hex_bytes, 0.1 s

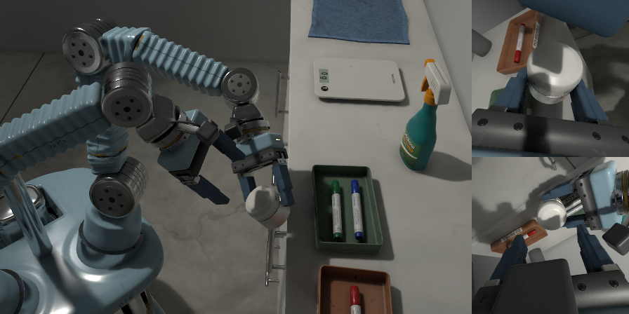R -18 619 575, 61 79 3, 31 -28 91, 74. L 60 713 591, 24 53 -81, -78 60 16, 60. Camera 796, 0 71 71, 100 1 0

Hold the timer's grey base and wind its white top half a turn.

8008008008008008003678008008008008008007D4
